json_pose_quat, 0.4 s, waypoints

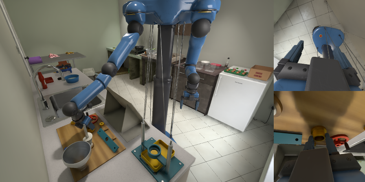R 517 -435 44, -42 7 -90, -16 -99 0, 37. L 227 205 77, 10 0 -99, 0 -100 0, 94. Base. Camera 1078 6 634, -87 -19 -46, -21 98 -2
{"right": {"position": [0.517, -0.435, 0.044], "rotation": [0.017, -0.973, 0.080, 0.218], "gripper": 0.037}, "left": {"position": [0.227, 0.205, 0.077], "rotation": [0.002, 0.999, 0.000, 0.050], "gripper": 0.094}, "base": [0.000, 0.000, 0.000]}

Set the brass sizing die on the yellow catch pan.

{"right": {"position": [0.523, -0.438, 0.069], "rotation": [0.013, -0.973, 0.076, 0.219], "gripper": 0.031}, "left": {"position": [0.227, 0.206, 0.077], "rotation": [-0.001, 0.999, 0.000, 0.046]}}
